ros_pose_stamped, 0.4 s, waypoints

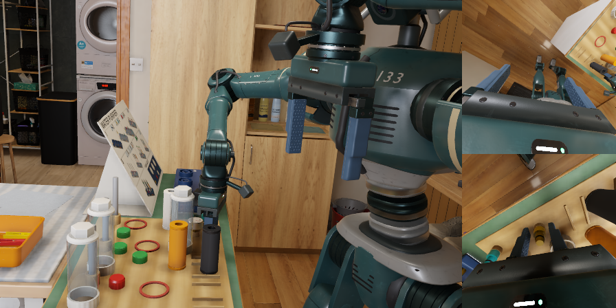R 286 -276 37, 0 0 -100, 59 80 0, 38. L 362 207 374, 0 0 -100, 0 -100 0, 110. Base. Camera 713 658 515, -43 -87 -25, -90 43 7
right_pose: {position: {x: 0.2864, y: -0.2762, z: 0.0368}, orientation: {x: 0.313, y: 0.950, z: 0.000, w: 0.001}}
right_gripper: {position: 0.0376}
left_pose: {position: {x: 0.3621, y: 0.2069, z: 0.3743}, orientation: {x: 1.000, y: 0.001, z: 0.000, w: 0.000}}
left_gripper: {position: 0.1100}
base: {forward: 0.0000, left: 0.0000, turn_left: 0.000}

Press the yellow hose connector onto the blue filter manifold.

right_pose: {position: {x: 0.2863, y: -0.2762, z: 0.0367}, orientation: {x: 0.313, y: 0.950, z: 0.000, w: 0.001}}
right_gripper: {position: 0.0146}
base: {forward: -0.0002, left: -0.0002, turn_left: 0.000}
